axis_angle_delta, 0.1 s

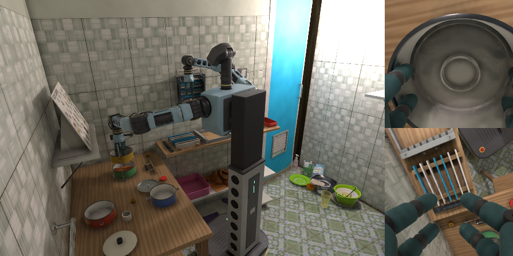R 404 -20 451, 0 0 -100, -80 60 1, 22, tips 19 -19 131, 19 19 131, -19 19 131, -19 -19 131. L 501 484 158, 7 -3 -100, -87 49 -8, 96, tips 19 69 130, 19 -44 134, -19 -43 134, -19 67 130. Base. Camera -806 987 817, 71 -60 -37, -66 -75 -5

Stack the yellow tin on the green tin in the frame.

right position: 0.0 0.0 0.0; gripper: 2.2; thumb: 0.0 -0.1 0.0; index: 0.0 0.0 0.0; middle: 0.0 -0.1 0.0; ring: 0.0 0.0 0.0
left position: 0.0 0.0 -4.4; rotation: 0.78 -0.58 0.25 0.1; gripper: 11.2; thumb: 0.2 1.9 -1.1; index: 0.0 -2.0 -0.4; middle: 0.0 -2.1 -0.4; ring: 0.0 1.6 -0.8
base: 0.0 0.0 0.0
